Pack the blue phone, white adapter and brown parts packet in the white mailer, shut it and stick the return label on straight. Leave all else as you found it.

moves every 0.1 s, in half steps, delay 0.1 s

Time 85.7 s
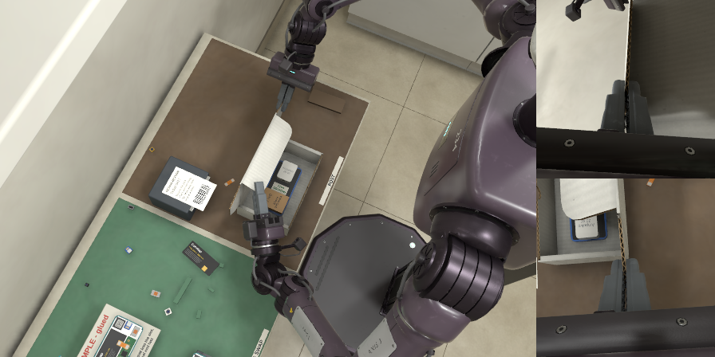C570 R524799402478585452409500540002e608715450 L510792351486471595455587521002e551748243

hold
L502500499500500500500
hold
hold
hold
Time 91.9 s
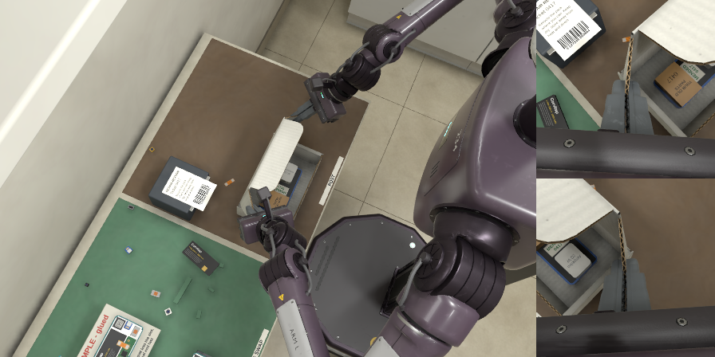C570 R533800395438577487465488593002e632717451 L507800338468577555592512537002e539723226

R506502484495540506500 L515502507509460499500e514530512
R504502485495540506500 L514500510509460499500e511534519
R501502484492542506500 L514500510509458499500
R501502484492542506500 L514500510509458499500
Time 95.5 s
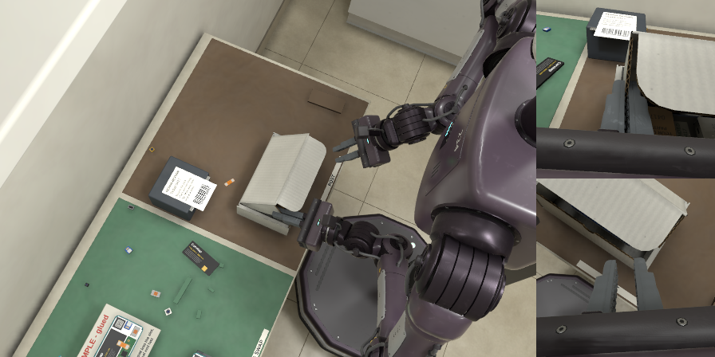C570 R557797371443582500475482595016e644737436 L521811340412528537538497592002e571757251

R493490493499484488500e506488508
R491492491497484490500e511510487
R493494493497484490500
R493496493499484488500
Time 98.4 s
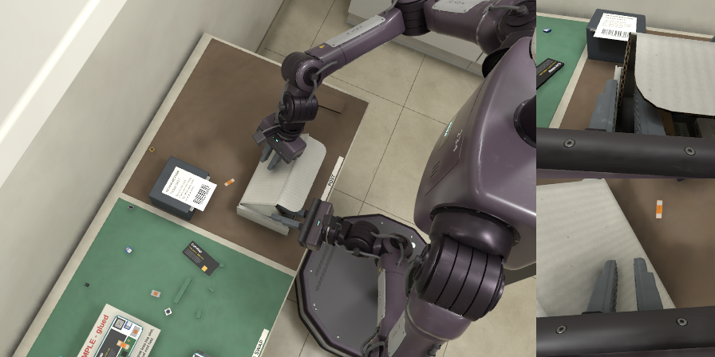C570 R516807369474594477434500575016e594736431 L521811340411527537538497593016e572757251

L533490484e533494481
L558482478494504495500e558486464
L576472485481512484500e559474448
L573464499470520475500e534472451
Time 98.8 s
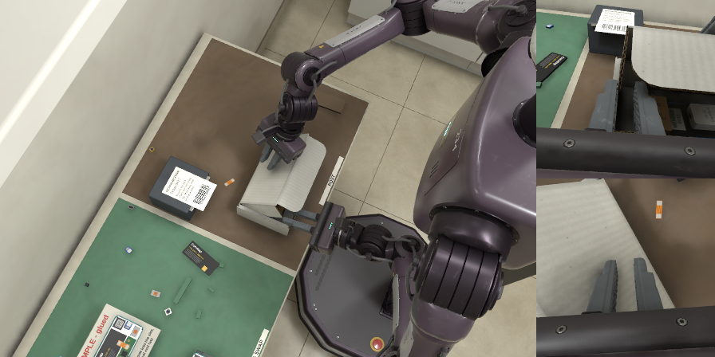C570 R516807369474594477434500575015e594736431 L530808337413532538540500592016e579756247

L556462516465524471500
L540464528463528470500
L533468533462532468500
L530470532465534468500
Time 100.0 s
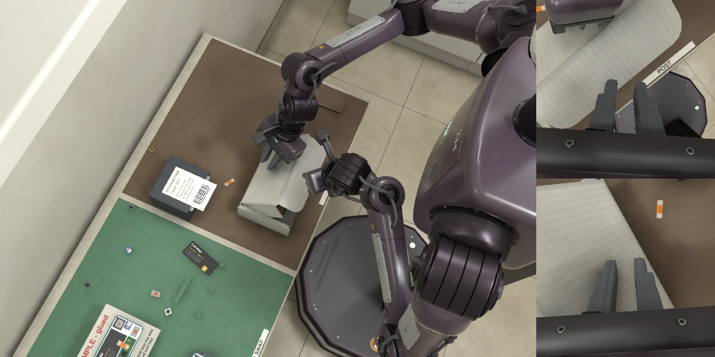C570 R516808369474594477434500575016e594736431 L545792356487594533593500536016e581760259

R503500498
hold
L502508499
L503526500
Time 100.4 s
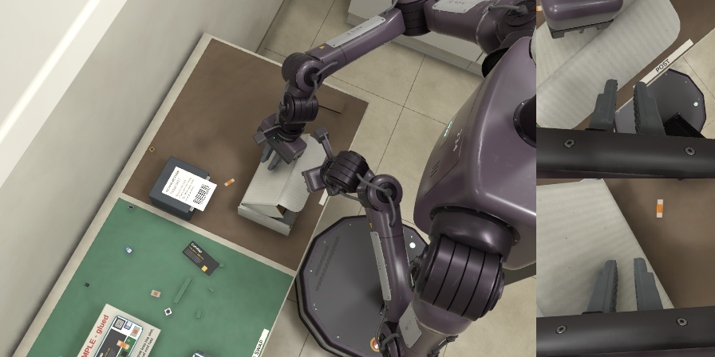C570 R517808369474594477434500575015e594736431 L545792356487594532593500536016e581761261

R503502498 L506540501
R505504497 L504540499500498500500
R507504495 L503534498
R507506495 L502532499
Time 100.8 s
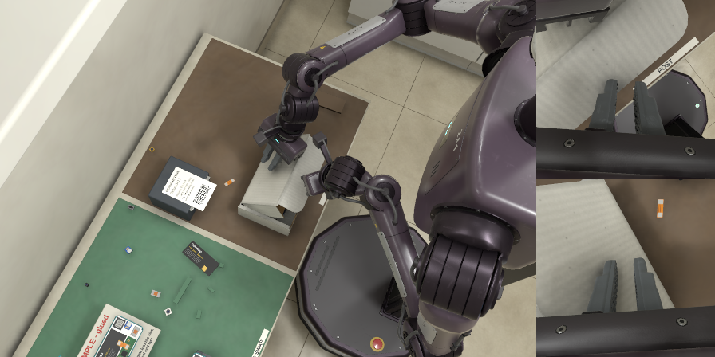C570 R517808369474594477434500575015e594736431 L546800357488594532593500536016e593760264

R507508495 L500532500
R508508497 L497530500
R508508497 L496530501
R509510496 L492530503
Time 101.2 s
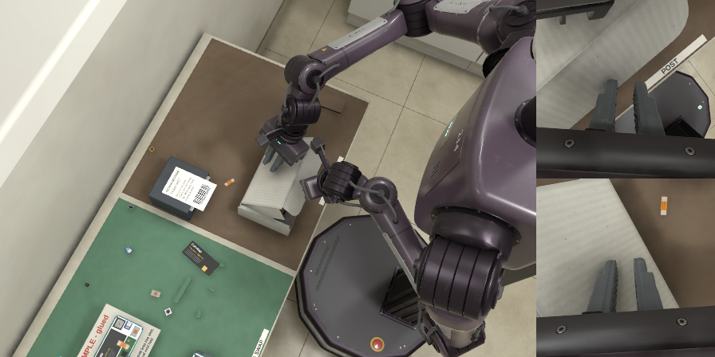C570 R518809368474594477434500575015e595737431 L545807357488594532593500536016e602758268

R509512496 L492530503
R507512495 L494528502
R507512495 L496524501
R507514495 L497522500
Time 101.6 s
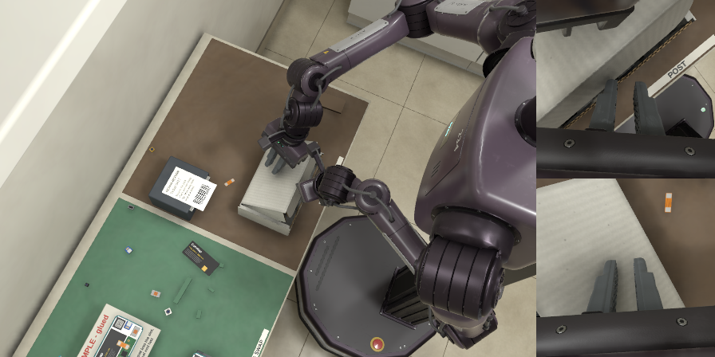C570 R519811368474594477434500575015e596737430 L544814357488594532593500537016e608757272

R508514497 L502522499
R508514497 L503520498
R505514497 L503516498
R505514497 L505512497
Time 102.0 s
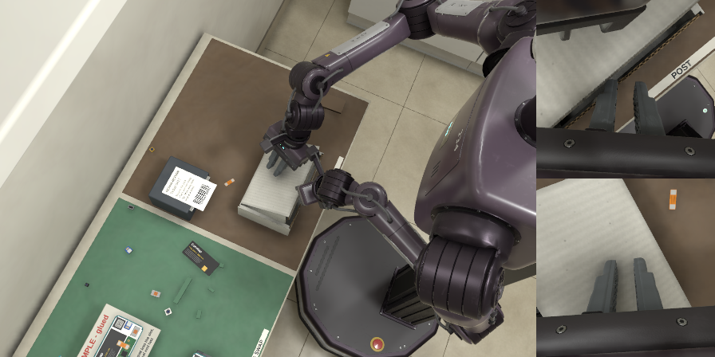C570 R520814367474594477434500575015e597738430 L544819357488594532593500537016e610756275

R505514497 L505506497
L502502499
R503508498502500499500
hold
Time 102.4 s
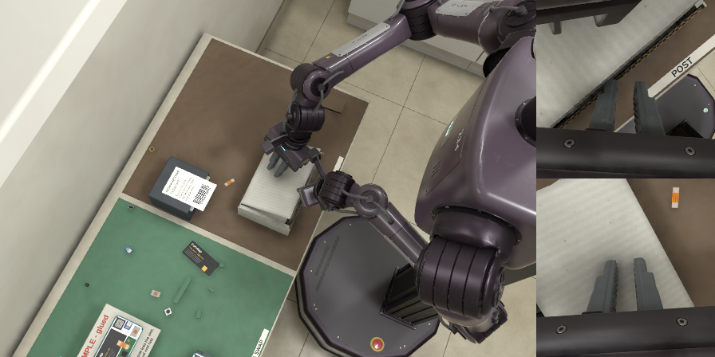C570 R521815367474594477434500575015e597739430 L545821357488594532593500537016e612755275

R502506499
hold
Le487506485
Le472510471
Le467510467
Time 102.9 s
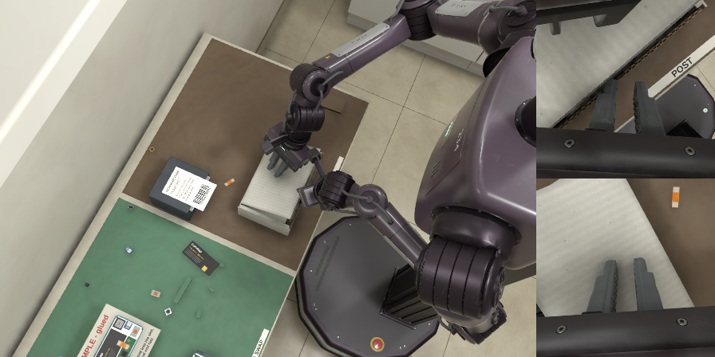C570 R521815367474594477434500575015e597739430 L545821357488594532593500537016e611756274

L501490494501500502516e469508463
R503510498 L514474478e482500451
R503514498 L519456462502504503500e501486440
R503514498 L511442450508516511500e529470437
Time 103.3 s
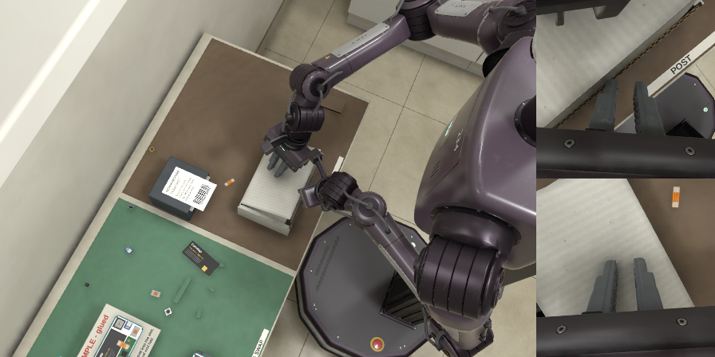C570 R521816367474594477434500575016e597739430 L546818355487594532593500537016e605757265

R503514498 L487436450513528522500e555460456
R502516499 L447448467515536531500e560470501
R502516499 L415466484517538537500e537492538
R500516500 L407482493516538540500e499512533
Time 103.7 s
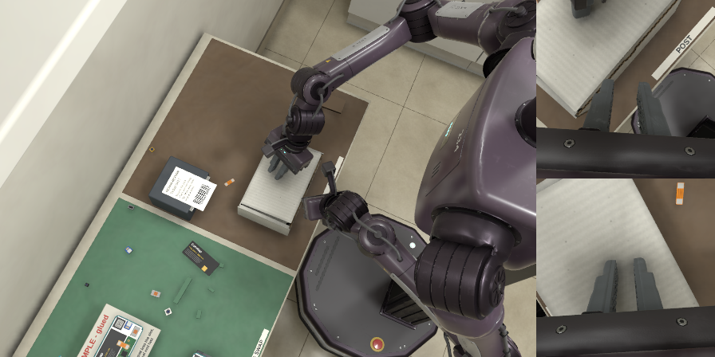C570 R522818367474594477434500575015e597739429 L542806346480588543597513519030e614750256

R500512500 L408492495516538543500e463524507
R500508500 L408498495515538546500e441526486
R500500500 L409504494512536548500e434522476
R501474502502506499500 L408512495510532549500
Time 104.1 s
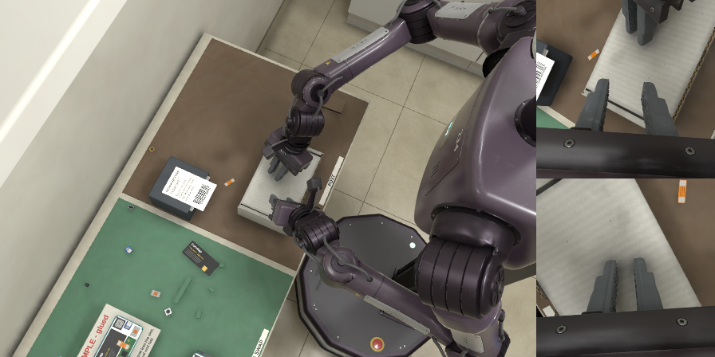C570 R522820367474594477434500575015e598740429 L521804345469573560590543495032e608754259

R501448509500516497500 L403518495510528549500
R502442523501536494500 L399522493510524549500
R506452535503554493500 L404526493508520546500
R506464540503562493500e500498500 L415526492504514536500
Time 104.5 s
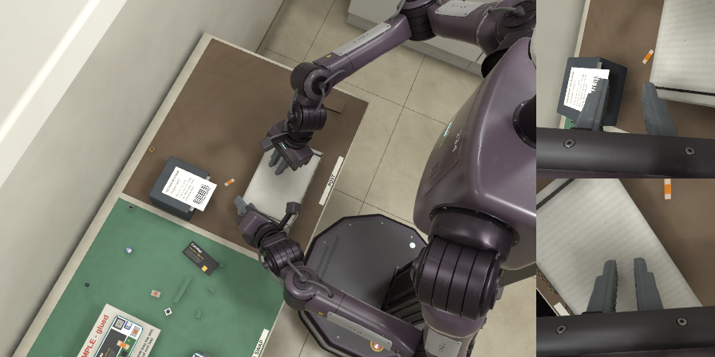C570 R522812369474595482445501583016e598739430 L499808344460555573565573481032e592758254

R506470540504562495500 L435522492502510523500
R506470540503554498500 L468512496501504512500
R507472534502542499500 L493502500
R505484521500524500500
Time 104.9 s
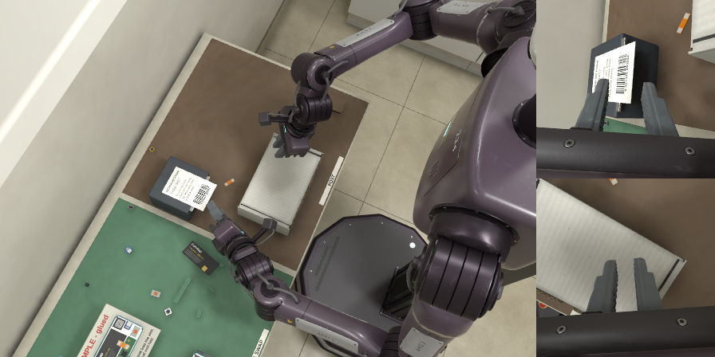C570 R522805378472596496487500599016e599739430 L485813342456545578548585479032e580759255

R503494505500508500500 L504498499
hold
hold
hold
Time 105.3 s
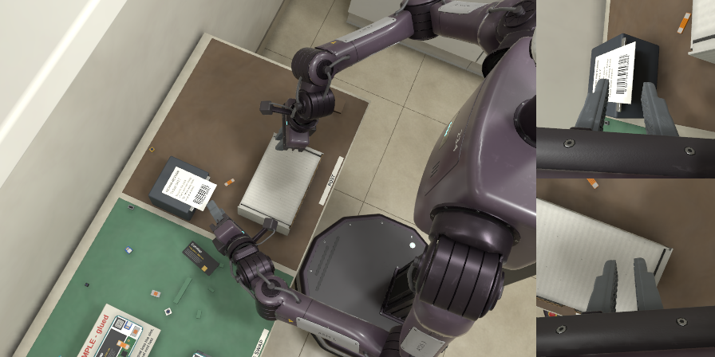C570 R523803381472596499497500600016e599739430 L485813342456545578548585479032e580759255

R503500500500500500524 L501500502
L498504511
L494508519500502500500
L489512525
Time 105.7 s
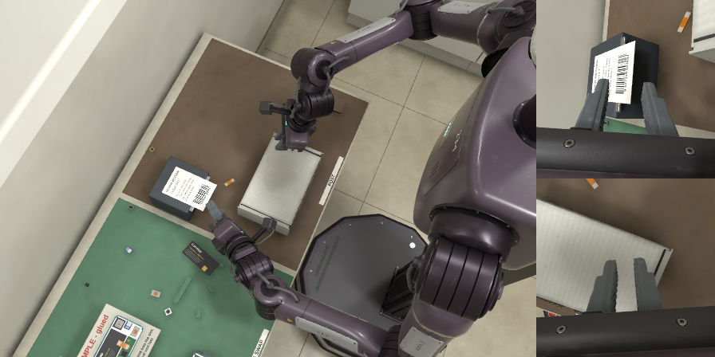C570 R523803381472596499497500600016e599739430 L484813343456545578548585479032e579759256

L485514530
L485514530
R502498499 L484512526
L486506518
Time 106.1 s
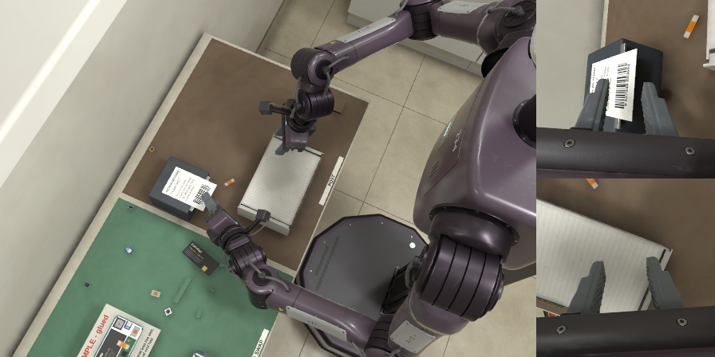C570 R523803381472596499497500600040e599739430 L481817350457545578548585479032e574761261

L485498510e481502518
L493492505e491502511
L502490499e498500504
Le498500501
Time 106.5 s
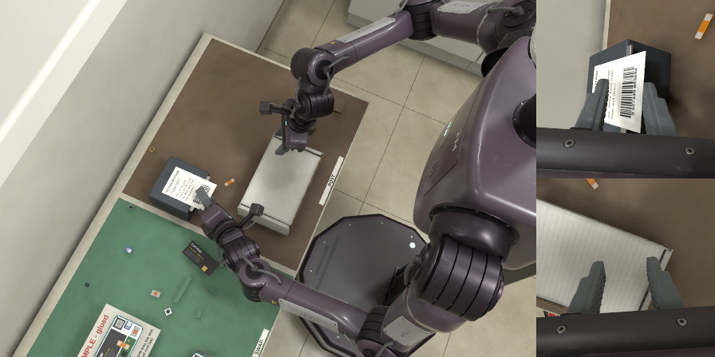C570 R523803381472596499497500600040e599739430 L478817353457545578548585478032e571761264

hold
hold
hold
L502498499500502500468
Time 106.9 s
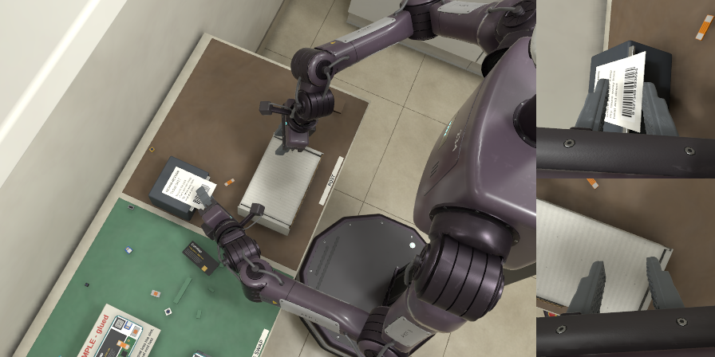C570 R523803381472596499497500600040e599739430 L478816352456545578548585478032e571761264

hold
hold
hold
hold
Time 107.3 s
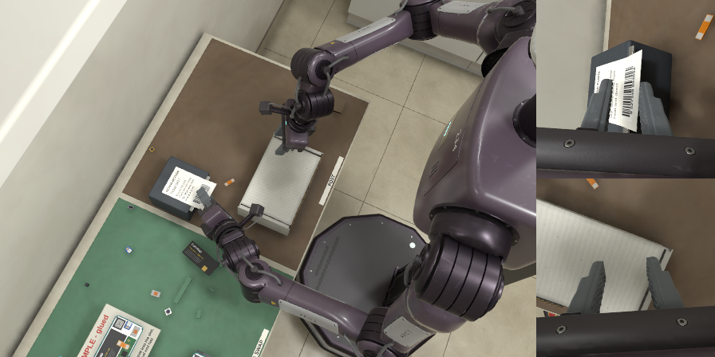C570 R523803381472596499497500600040e599739430 L478816352457545579548585478018e571761263

hold
hold
hold
L508492497
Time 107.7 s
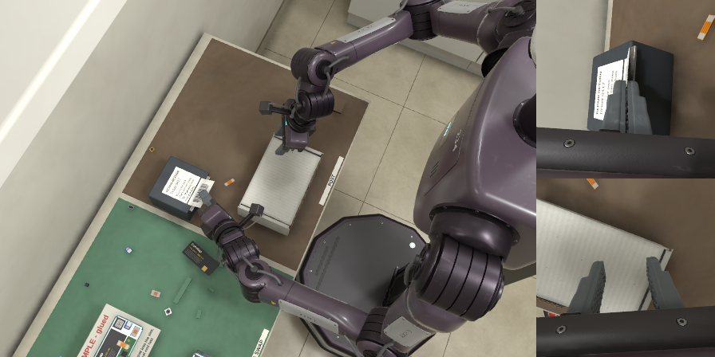C570 R523803381472596499497500600040e599739430 L478816352457544579548585478000e571761263

L517476493
L525464490
L525456490
L530452491500500503500
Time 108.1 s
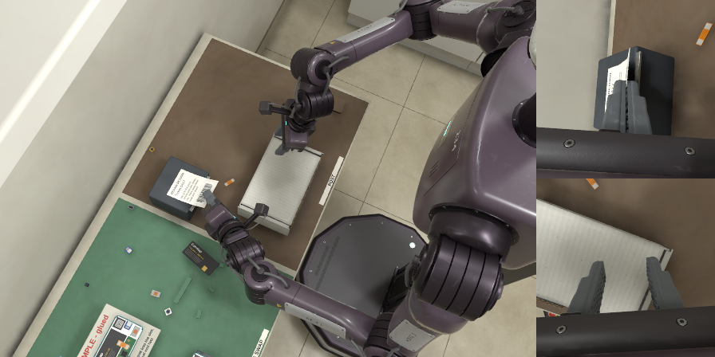C570 R523803380472596499497500600040e599739430 L481810351457545578548585478000e574760261

L543446491502500506500
L559456497504498509500e563494485
L576482507508498514500e577492494
L585504516509500516500e576488500
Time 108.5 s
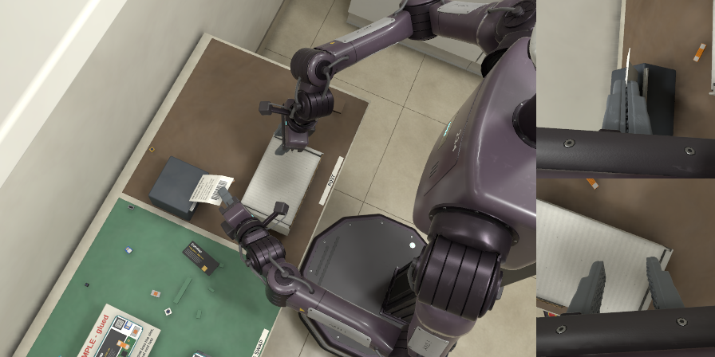C570 R523803380472596499497500600040e599739430 L492801349454541579544588480000e585759256

L586514517508500519500
L584518521510500520500
L584518521510498520500
R500500497 L583514524508498519500
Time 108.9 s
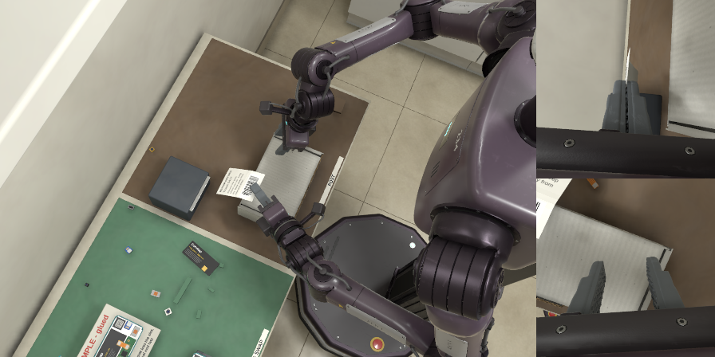C570 R523803381472596499497500600040e599739430 L511804354449529581531594486000e601756256

R498500494 L584508528507500517500
R495500489 L580502529508500514500
R492502486 L573500526505500511500
R491502484 L550500518503500508500
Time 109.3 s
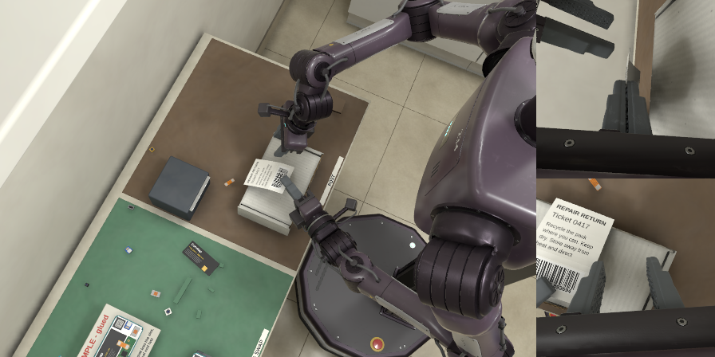C570 R522803379472596499497500600040e598740429 L528806360446518582520598492000e611752257

R491502484 L523500508
R490502483
R489502481
R489502481
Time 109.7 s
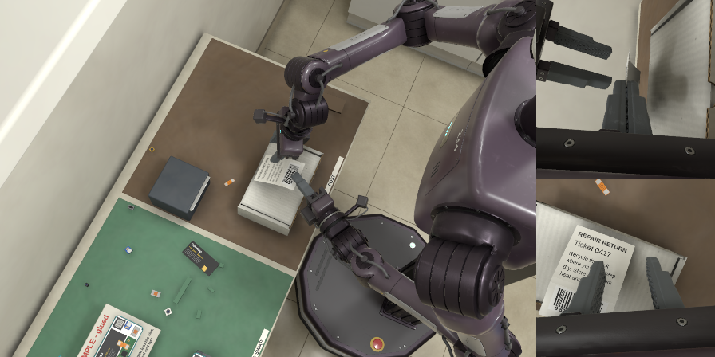C570 R520804375472596499497500600040e595740427 L533806362445516582517598492000e614751258

R489502481 L502498499
R490500483
R490500483
R493502483
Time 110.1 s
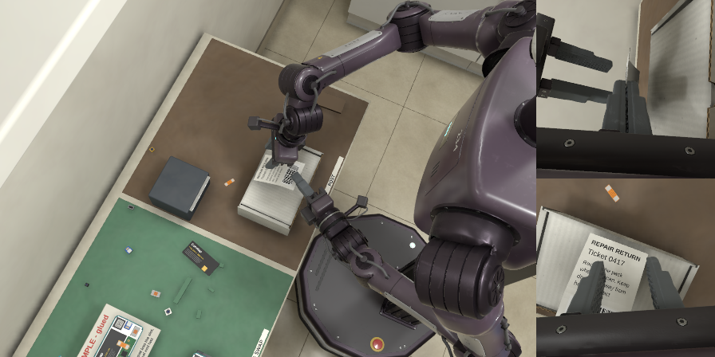C570 R517804372472596499497500600040e592741423 L533806362445516582517598492000e614751258

R494502485
R493502487
R495500489
R497500492
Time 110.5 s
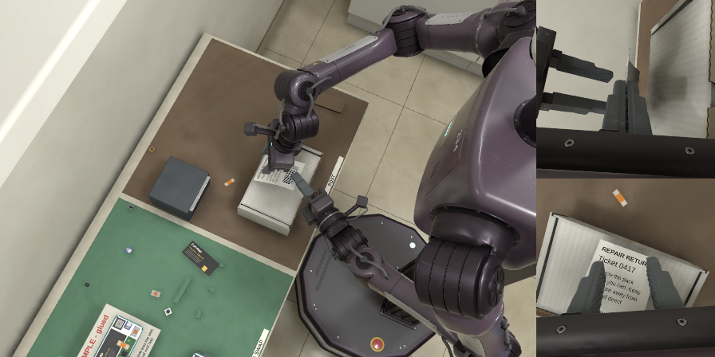C570 R515805369472596499497500600040e589741421 L533806362445516582517598492000e614751258

hold
hold
hold
R503516500 L506512498
R502534499 L509524496500498500500
